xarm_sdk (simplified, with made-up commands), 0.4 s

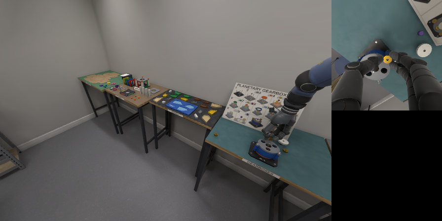R 510 -715 97, 0 1 -100, -10 -100 -1, 15, tips 0 -20 177, 15 16 178, -15 18 179. Base. Camera 141 -24 614, 82 -15 -56, -18 -98 0
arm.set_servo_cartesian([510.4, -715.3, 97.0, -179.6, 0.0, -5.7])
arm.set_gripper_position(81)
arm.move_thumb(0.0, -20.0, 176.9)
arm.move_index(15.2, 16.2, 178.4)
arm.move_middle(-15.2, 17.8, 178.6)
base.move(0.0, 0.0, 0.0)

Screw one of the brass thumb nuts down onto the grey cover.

arm.set_servo_cartesian([512.4, -715.7, 95.7, -180.0, 0.4, -52.2])
arm.set_gripper_position(0)
arm.move_thumb(0.0, -10.0, 172.7)
arm.move_index(15.2, 9.8, 175.1)
arm.move_middle(-15.2, 11.0, 175.5)
base.move(-0.1, 0.0, 0.0)
